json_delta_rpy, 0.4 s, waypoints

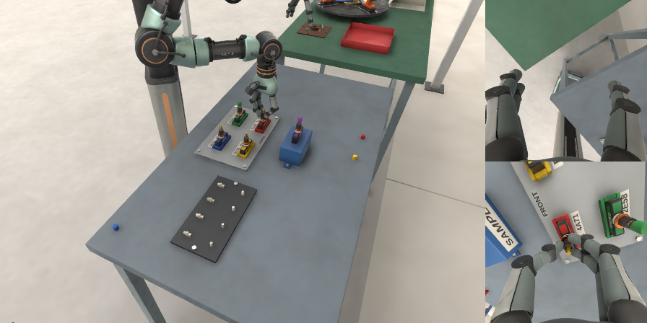R 212 -256 888, 0 0 -100, -55 83 0, 6, tips 0 -12 145, 12 11 146, -12 12 146. L 509 258 994, 0 0 -100, 31 -95 0, 126, tips 0 75 145, 12 -74 147, -12 -74 147. Base. Camera -38 -1091 1512, 15 70 -70, 98 -21 0

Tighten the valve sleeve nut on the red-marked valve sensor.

{"right": {"position": {"x": -2.4, "y": -0.5, "z": -0.2}, "rotation": {"roll": 0.0, "pitch": 0.0, "yaw": -52.7}, "grip": 0.00, "thumb": {"thumb_x": 0.0, "thumb_y": 8.5, "thumb_z": -3.6}, "index": {"index_x": 0.0, "index_y": -6.4, "index_z": -2.5}, "middle": {"middle_x": 0.0, "middle_y": -7.5, "middle_z": -3.0}}, "left": {"position": {"x": 0.0, "y": 0.3, "z": 0.0}}}
